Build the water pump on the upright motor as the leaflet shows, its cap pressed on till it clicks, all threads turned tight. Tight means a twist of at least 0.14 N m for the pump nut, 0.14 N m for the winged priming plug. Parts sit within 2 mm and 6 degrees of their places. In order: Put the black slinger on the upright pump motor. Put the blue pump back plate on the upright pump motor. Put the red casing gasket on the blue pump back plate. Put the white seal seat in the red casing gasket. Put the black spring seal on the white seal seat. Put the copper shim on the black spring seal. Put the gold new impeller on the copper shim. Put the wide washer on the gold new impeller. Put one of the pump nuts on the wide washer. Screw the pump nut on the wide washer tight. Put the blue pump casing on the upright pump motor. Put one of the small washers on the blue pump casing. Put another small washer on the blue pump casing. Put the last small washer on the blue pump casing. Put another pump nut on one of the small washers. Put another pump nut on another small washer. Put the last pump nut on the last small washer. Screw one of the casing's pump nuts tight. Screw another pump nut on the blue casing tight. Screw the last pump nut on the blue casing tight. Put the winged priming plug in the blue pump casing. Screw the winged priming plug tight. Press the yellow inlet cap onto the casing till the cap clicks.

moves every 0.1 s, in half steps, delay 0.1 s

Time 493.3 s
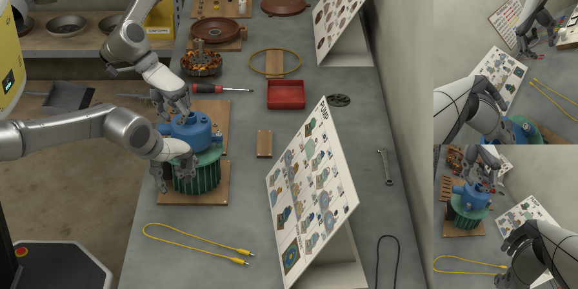C536 R463757564501600500574500567044t514521634i525580635m506581635r489543571e371683505 L462751624509600501414507551010t517468622i518431624m507453580r489457571e442690727

L534494601500474502500e481488574
L534496605500472502500
L534496605500472502500
L534498603500474504500
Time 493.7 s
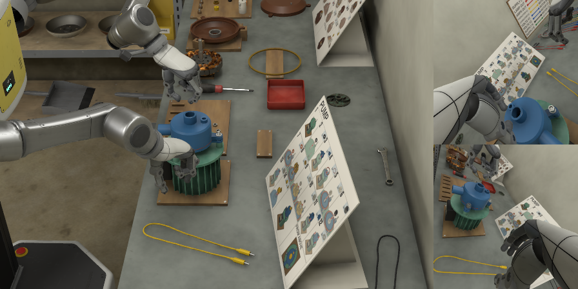C536 R463756564501600500574500567044t514521634i525580635m506581635r489543571e370683505 L469750646507600502406506534010t517468622i518430624m507453580r489457571e437689743

L536504603500474504500e471498568
L534520599500472502500e473504562
L529542592500470502500
L525566578498470502500
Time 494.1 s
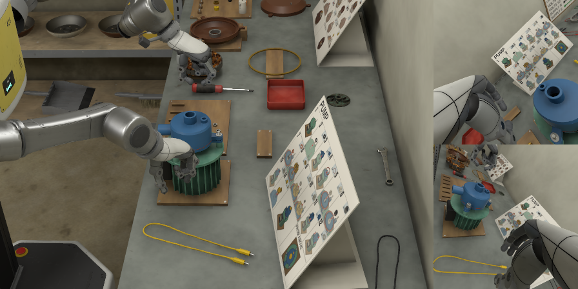C536 R463756564501600500574500567044t514521634i525580635m506581635r489543571e370683505 L476752664504600502402504517010t517468622i518430624m507453580r489457571e432691757

L521584562498470502500
L517592552500472500500
L515596548500474500500e498560504
L515598548498474502500e498558502
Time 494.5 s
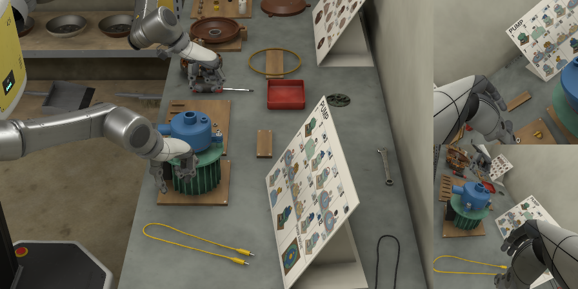C536 R463757564501600500574500567044t514521634i525580635m506581635r489543571e370683505 L480771677502600502400502496010t517468622i518430624m507453580r489457571e430703761

L515596550498474502500e496560502
L515596548498474500500e494564502
L515594548498474500500e494564498
L513578540498478500500e494550498
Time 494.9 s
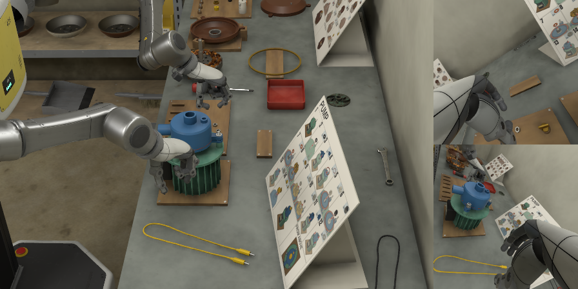C536 R463757564501600500574500567044t514521634i525580635m506581635r489543571e370683505 L484791687500600500403501477010t517468622i518430624m507453580r489457571e429716762

L506554528498484498500
L502530518500490498500
hold
hold
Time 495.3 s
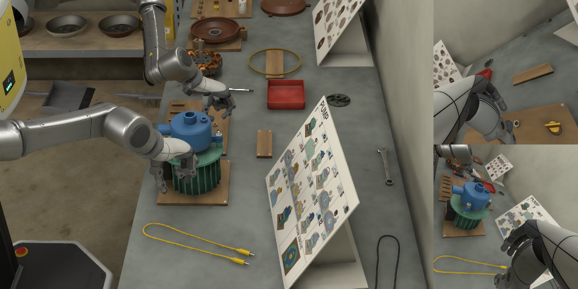C536 R463756564501600500574500567044t514521634i525580635m506581635r489543571e370683505 L485802692500600500406500466010t517468622i518430624m507453580r489457571e428721762

hold
hold
hold
L498498500
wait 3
L498512500
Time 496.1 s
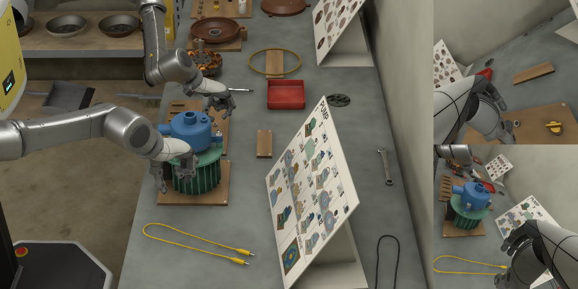C536 R463757564501600500574500567044t514521634i525580635m506581635r489543571e370683505 L485802692501600500406500466010t517468622i518430624m507453580r489457571e428721761

L498526500
L496534500
L496536500
L496532500
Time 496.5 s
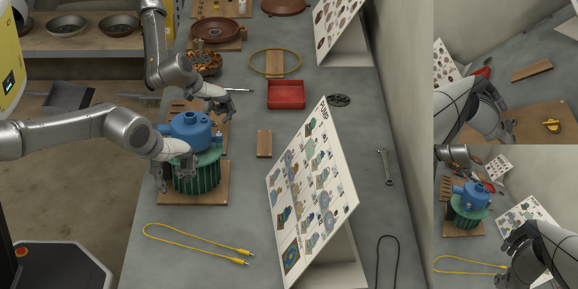C536 R463757564501600500574500567044t514521634i525580635m506581635r489543571e370683505 L485807692500600500406500466010t517468622i518430624m507453580r489457571e428726760

L496524502
L496512502
hold
hold
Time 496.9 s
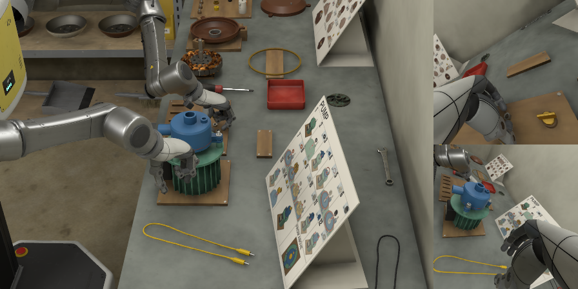C536 R463757564501600500574500567044t514521634i525580635m506581635r489543571e370683505 L485812691500600500406500466010t517468622i518430624m507453580r489457571e427728760

Lt500498500i500502500
Lt501495500i501506500
hold
Lt501495500i501506500
Lt501495500i501506500
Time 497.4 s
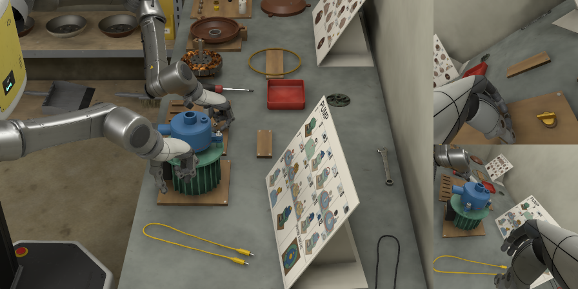C536 R463757564501600500574500567044t514521634i525580635m506581635r489543571e370683505 L485812691501600500406500466002t517463622i519436624m507453580r489457571e427728760

Lt501495500i501506500
Lt500499500i500503500
Lt500497499i500503498r500500499
Lt501494497i501505496m500500497r500500497
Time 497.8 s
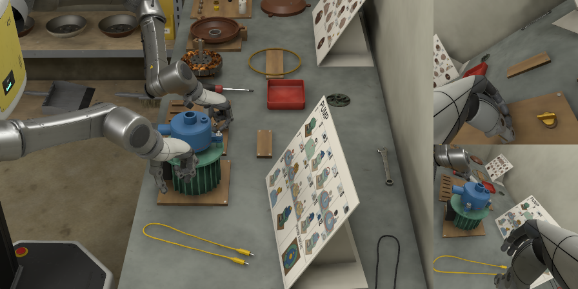C536 R463756564501600500574500567044t514521634i525580635m506581635r489543571e370683505 L485812691501600500406501466000t518462623i519439625m507453580r489457571e427728760

Lt501494498i501505497
Lt501492498i501507497m500500496r500500497
Lt501492498m500500497r500500497
Lm500500497r500500497
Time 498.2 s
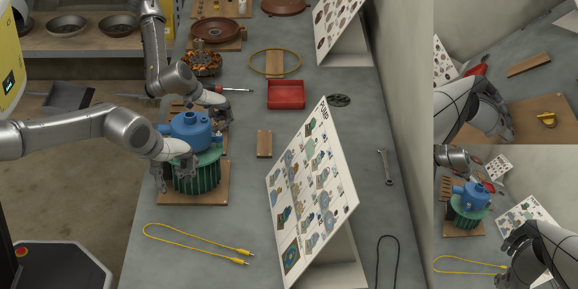C536 R463756564501600500574500567044t514521634i525580635m506581635r489543571e370683505 L485812691501600500406500466000t518461623i519439624m507453576r489456567e427728760

Lt501493497m500500497r500500497
L500494502
L498486502t501493497m500500497r500499497e504486500
L498480502
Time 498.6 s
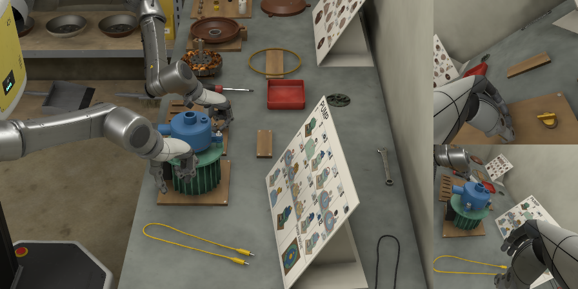C536 R463757564501600500574500567044t514521634i525580635m506581635r489543571e370683505 L485810691501600500406501467000t518461623i519439625m507453572r489456563e428727760

L498478500m500500497r500499497
L498472502
L498464500m500499497r500499498
L490456490
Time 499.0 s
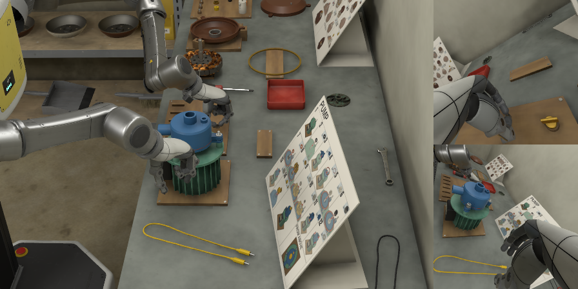C536 R463756564501600500574500567044t514521634i525580635m506581635r489543571e370683505 L485804691501600500406501466000t518461623i519439625m507452569r489455560e428723761

L478450478498498500500
L463440463496496500500e512472490
L453430451496494500500e518470480
L447424445496494500500e520470476
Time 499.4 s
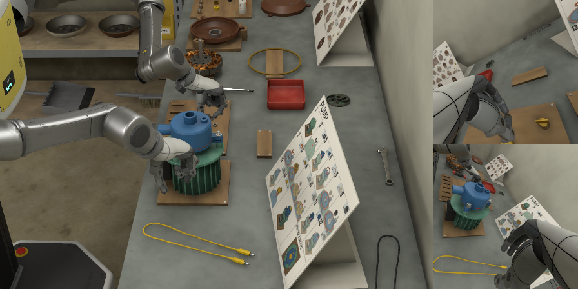C536 R463756564501600500574500567044t514521634i525580635m506581635r489543571e370683505 L478793684501600497407500464000t518461623i519439625m507452568r489454560e430718759

L447422445496494498500e521474468
L447422443496494498500e523476462
L447422445496494500500e523474460
L447422443496494500500e525470454
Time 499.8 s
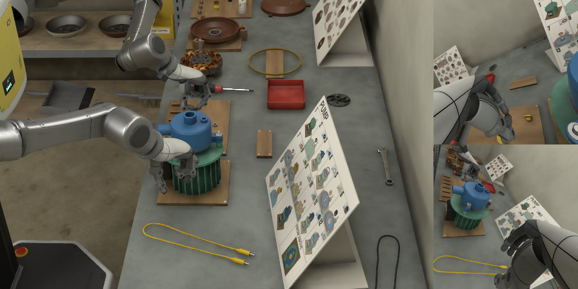C536 R463757564501600500574500567044t514521634i525580635m506581635r489543571e370683505 L466774671503600493409500459000t518461622i519439625m507452568r489454560e434712753

L449424445496494498500e525470448
L453434447496494498500e525462444
L463446451496494500500e523446446
L483470448e521460444
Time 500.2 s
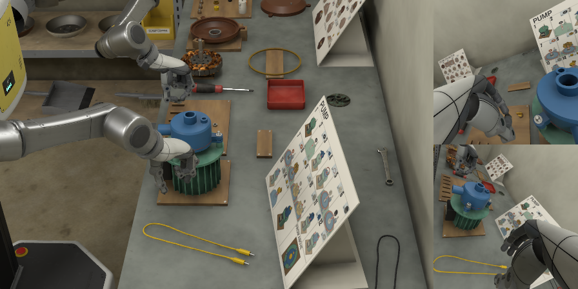C536 R463757564501600500574500567044t514521634i525580635m506581635r489543571e370683505 L459763661505599491410501456000t518461622i519439625m507452568r489454560e439704742

L503494448e519486444
L511510456
L513510468
L506508484
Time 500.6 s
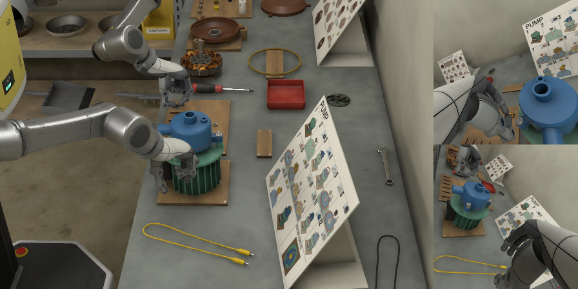C536 R463757564501600500574500567044t514521634i525580635m506581635r489543571e371683505 L460764651504600491410500455000t518461622i519439625m507452568r489454560e442703732

hold
hold
L498498502
L500500502
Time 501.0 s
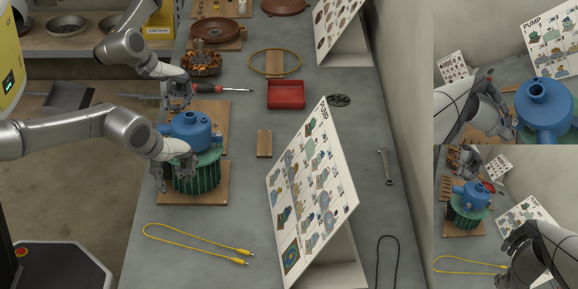C536 R463756564501600500574500567044t514521634i525580635m506581635r489543571e371683505 L461764650505599491410500455000t518461622i519439625m507452568r489454560e442703731

L500510502498500498500
L500520502496500498500
L498524502496500498500t500493498i501508496r499499500
L498522502496500498500
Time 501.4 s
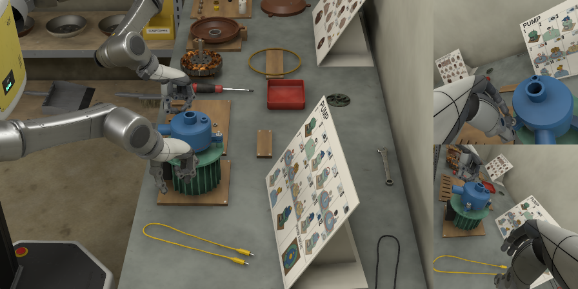C536 R463757564501600500574500567044t514521634i525580635m506581635r489543571e371683505 L461768650506599489411500455000t518461623i519439625m507452568r489454560e442706732

L498520502
L500516502t500495498i501506497
Lt500498499i500502499
L498502502t500500499i500499501
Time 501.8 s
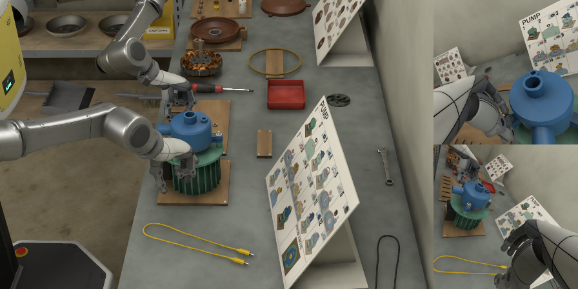C536 R463756564501600500574500567044t514521634i525580635m506581635r489543571e371683505 L461771650506599488410500455000t518462622i519439624m507452568r488454560e441709732

hold
Lt500501500i500498500
Lt500502500
Lt499504500i499496499
Lt499506500i499493500m500501504r501502503
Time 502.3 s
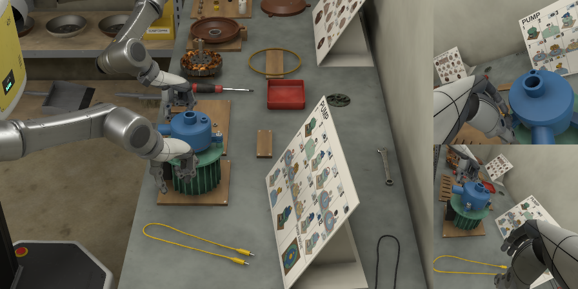C536 R463757564501600500574500567044t514521634i525580635m506581635r489543571e371683505 L461771650506599488410500455004t517464622i518435624m507452568r488454560e441709732

Lt499504500i499495500m500501507r501503507
Lt500502500m500502508r501503507
Lm499500507r500501506
Lm499500505r500500504
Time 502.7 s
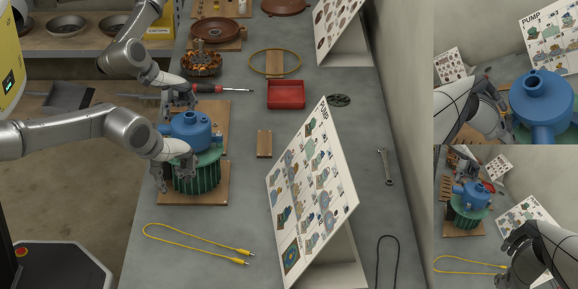C536 R463757564501600500574500567044t514521634i525580635m506581635r489543571e371683505 L461771650506599488410500455008t517467622i518431624m507454576r490457568e441709732

Lr500500503
Lm500499502r500500502
hold
L498496502i500501499
L498482502m500500501
L498464502e502474498
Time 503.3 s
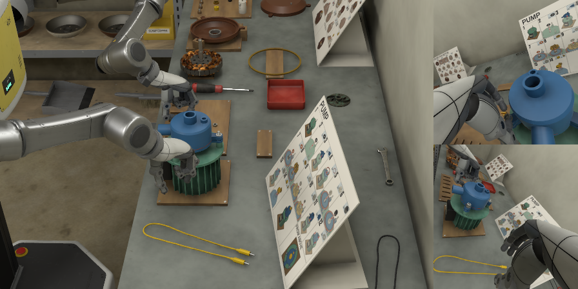C536 R463757564501600500574500567044t514521634i525580635m506581635r489543571e371683505 L461770650506599488411500455009t517467622i518431624m507453580r489457571e442708732

L496446502e502462500
L496432502e500448502
L498426506e496426500
L502430510500504500500i500499500e492422510
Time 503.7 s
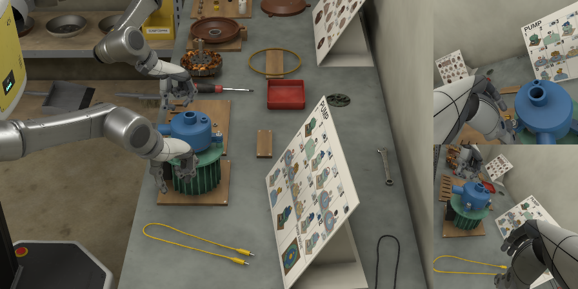C536 R463757564501600500574500567044t514521634i525580635m506581635r489543571e370683505 L461759650506599488411500455009t517467622i518431624m507453580r489457571e441697733

L508450528502522500500e483448546
L519472548502540502500e471476584
L527492568502550502500
L531502576502552500500
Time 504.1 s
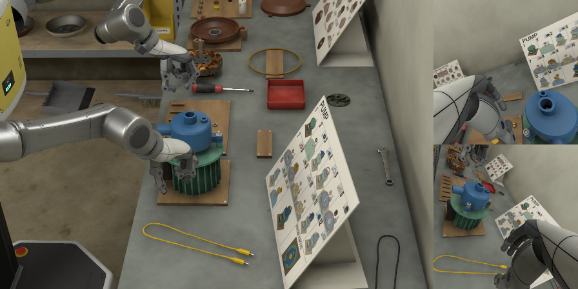C536 R463756564501600500574500567044t514521634i525580635m506581635r489543571e371683505 L465750658503599488402500478009t517467622i518430624m507453580r489457571e436689748

L529518572502552500500
L523530560502552500500
L517530542502552498500e457516569
L510528530502554498500e465510549
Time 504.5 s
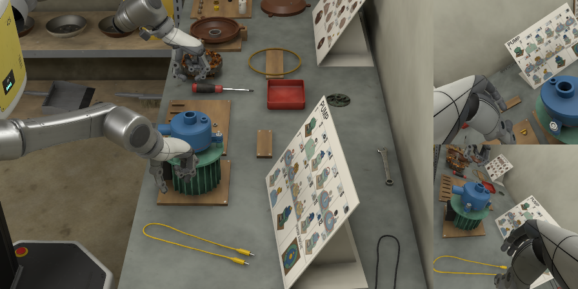C536 R463756564501600500574500567044t514521634i525580635m506581635r489543571e370683505 L470754670499600490401500511009t517467622i518430624m507453580r489457571e426692767

L510536526502554498500e469508545
L512546530502554498500
L515554536502556498500
L513556538500556498500
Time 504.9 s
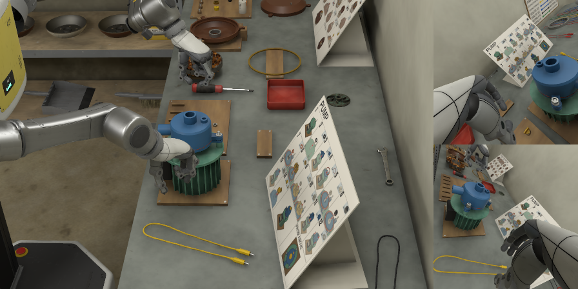C536 R463756564501600500574500567044t514521634i525580635m506581635r489543571e370683505 L473764676497600495415500553009t517467622i518430624m507453580r489457571e420694774

L513560538500556498500
L513560536502556498500
L515558536502556498500
L517556536502554498500
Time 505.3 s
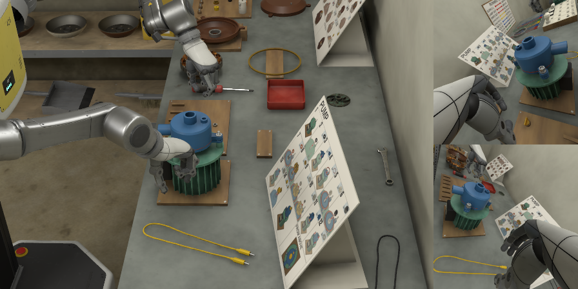C536 R463756564501600500574500567044t514521634i525580635m506581635r489543571e370683505 L475775683496600497440500580009t517467622i518430624m507453580r489457571e419691774

L517554536502552496500e522504476
L515552536502552496500e516550490
L511554534500554498500e512572494
L509554534500556498500
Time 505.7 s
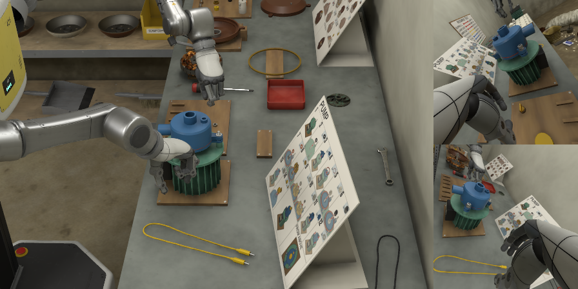C536 R463757564501600500574500567044t514521634i525580635m506581635r489543571e370683505 L480787690498600499474500597009t517467622i518430624m507453580r489457571e422698772

L511554534500556496500
L511554534502556496500
L508548530500548498500
L506536522500536500500
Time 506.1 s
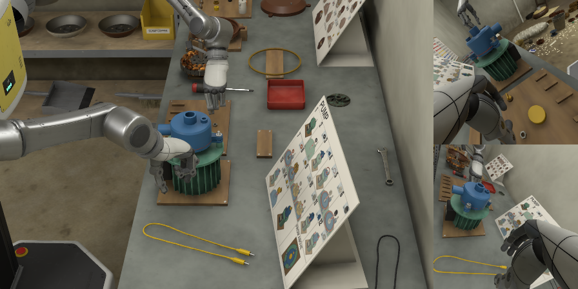C536 R463756564501600500574500567044t514521634i525580635m506581635r489543571e370683505 L483799698500600499517501598009t517467622i518430624m507453580r489457571e425713768

L502520514502520500500
L500506506502508498500
L498498502
hold
